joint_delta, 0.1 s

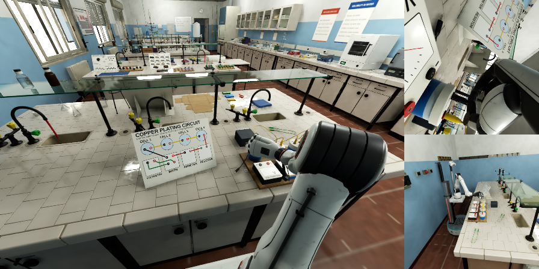R joints 47 21 117 78 76 123, 648 -295 1044, 90 -32 -30, 34 94 2, 0, tips 24 57 154, 27 74 157, 10 62 92, -14 58 82, -30 58 74. Torso joints 516. Base. Camera 26 139 1599, 80 -15 -58, -18 -98 0

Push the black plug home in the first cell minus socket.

R500511502503501487500t501508496i501491495m500502498r499501499l500500499 B500500500
